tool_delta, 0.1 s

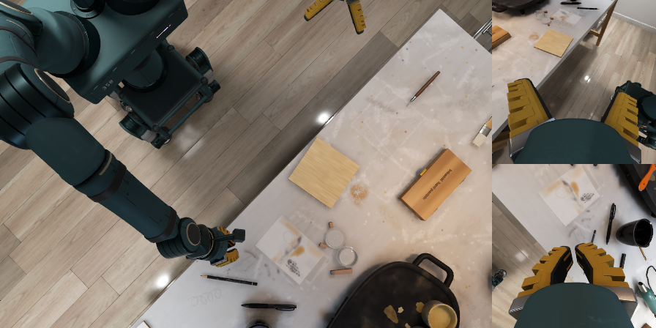R -41 829 -134, 47 85 -24, 26 -39 -88, 7. L 209 778 401, -21 57 -79, -95 7 30, 87. Camera 977, 0 100 9, 100 0 0

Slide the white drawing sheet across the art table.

R527514534486494488493 L500500500500500500501
